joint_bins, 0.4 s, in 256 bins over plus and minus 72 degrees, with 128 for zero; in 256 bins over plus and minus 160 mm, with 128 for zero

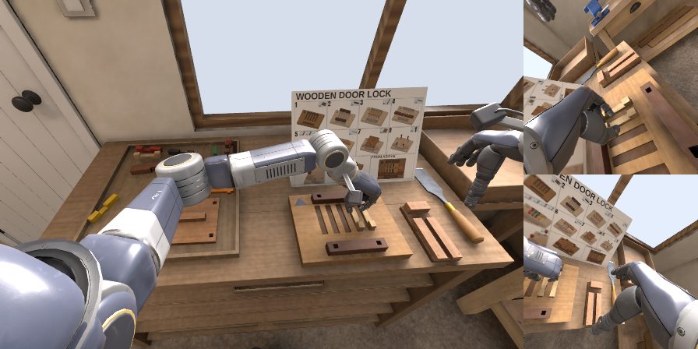R joints 50 84 -56 99 63 -96 37, 530 -241 249, 0 0 -100, 100 0 0, 96, tips 15 -12 123, 21 106 124, 4 106 125, -13 107 122, -28 104 102. L joints 11 73 -78 72 73 -57 -6, 545 -92 67, 2 -3 -100, -45 89 -3, 9, tips 15 -30 124, 15 -64 126, 6 -43 73, -10 -39 63, -21 -40 58. Torso joints 527. Base. Head 20 45. Camera 111 26 571, 66 24 -71, 34 -94 0

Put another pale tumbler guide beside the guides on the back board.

128 128 128 128 128 128 128 255 128 128 128 128 128 128 128 128 128 128 128 128 128 128 128 156 128 126 156 115 120 156 22 128 128 128 128 128 128 128 128 129 128 128 129 128 128 128 128 128 128 128 128 128
